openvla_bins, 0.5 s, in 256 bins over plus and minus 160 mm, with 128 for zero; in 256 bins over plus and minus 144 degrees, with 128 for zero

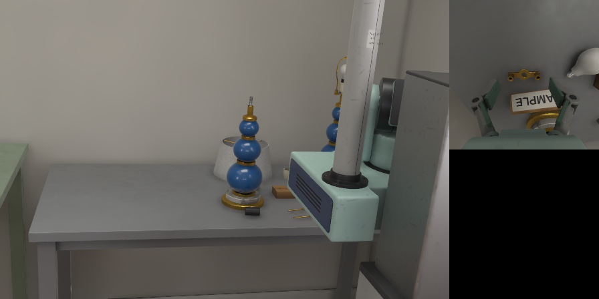R 502 135 1946, -7 96 29, -100 -5 -6, 87. Base. Camera 1412, 7 -96 -29

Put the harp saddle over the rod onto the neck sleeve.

127 150 136 128 128 128 232 128 128 128
